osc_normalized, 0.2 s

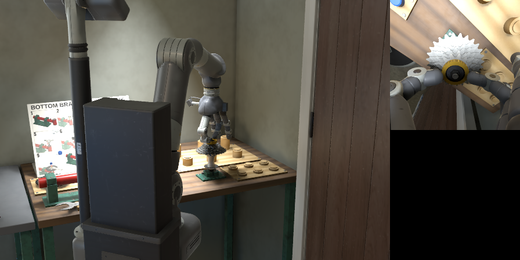R 575 26 143, 0 1 -100, 99 -12 0, 37, tips 0 -31 158, 30 99 175, 0 29 160, -30 96 176. Base. Camera -1137 -600 683, 89 36 -26, 37 -93 -1

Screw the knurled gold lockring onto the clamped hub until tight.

[-0.003, -0.005, -0.001, -0.013, 0.002, -0.593, 0.71, 0.000, 0.000, 0.000, 0.000, 0.000, 0.000, 0.000, 0.000, 0.000, 0.000, 0.000, 0.000, 0.000, 0.000, 0.000]
